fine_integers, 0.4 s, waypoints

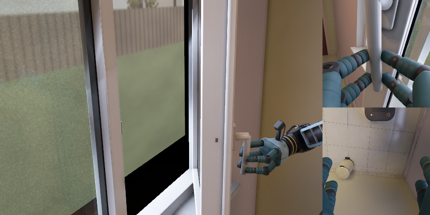R 286 -51 1595, 0 0 -100, 0 100 0, 112, tips 19 -66 131, 19 66 131, -19 66 131, -19 -66 131. L 367 459 1387, -80 60 -7, 59 80 12, 10, tips 19 12 129, 19 -14 131, -19 -12 130, -19 14 130. Camera -479 308 1804, 86 41 -30, 42 -91 -3
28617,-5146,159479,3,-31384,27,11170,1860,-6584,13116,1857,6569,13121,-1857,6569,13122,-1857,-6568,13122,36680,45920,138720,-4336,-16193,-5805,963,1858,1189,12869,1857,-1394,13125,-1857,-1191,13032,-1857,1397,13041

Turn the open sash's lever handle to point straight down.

28406,-5239,159529,-1,-31412,-5,11170,1860,-6583,13117,1857,6567,13123,-1857,6567,13123,-1857,-6567,13123,34923,45400,138688,-5132,-14910,-4884,0,1823,-1474,11235,1857,3086,9482,-1857,2909,9832,-1857,-2943,9555
